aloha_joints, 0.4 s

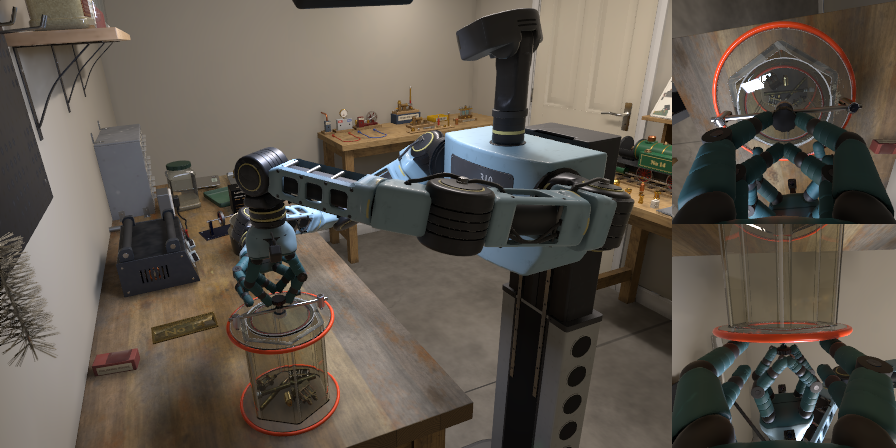R joints 49 30 -41 79 -60 64 22, 553 -18 205, 4 98 -20, -100 4 0, 73, tips 18 -45 132, 19 45 131, -19 46 131, -19 -47 131. L joints 102 8 -90 58 -81 97 42, 554 30 220, 0 0 -100, 99 -15 0, 18, tips 18 17 130, 19 -17 130, -19 -5 126, -19 5 126. Torso joints 751. Base. Camera 698 756 642, -31 -87 -38, -93 36 -6
[1.778, 0.136, -1.569, 1.007, -1.415, 1.701, 0.729, 0.17, 0.018, 0.017, 0.130, 0.019, -0.017, 0.130, -0.019, -0.005, 0.126, -0.019, 0.005, 0.126, 0.860, 0.526, -0.722, 1.377, -1.047, 1.117, 0.380, 0.66, 0.018, -0.045, 0.132, 0.019, 0.045, 0.131, -0.019, 0.046, 0.131, -0.019, -0.047, 0.131, 0.751, 0.000, 0.000, 0.000]

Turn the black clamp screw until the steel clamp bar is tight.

[1.760, 0.205, -1.531, 1.122, -1.437, 1.717, -0.157, 0.03, 0.018, -0.006, 0.120, 0.019, 0.018, 0.110, -0.019, 0.015, 0.113, -0.019, -0.015, 0.113, 0.860, 0.522, -0.728, 1.367, -1.056, 1.117, 0.369, 0.70, 0.019, -0.047, 0.131, 0.019, 0.047, 0.131, -0.019, 0.046, 0.131, -0.019, -0.047, 0.131, 0.750, 0.000, 0.000, 0.000]
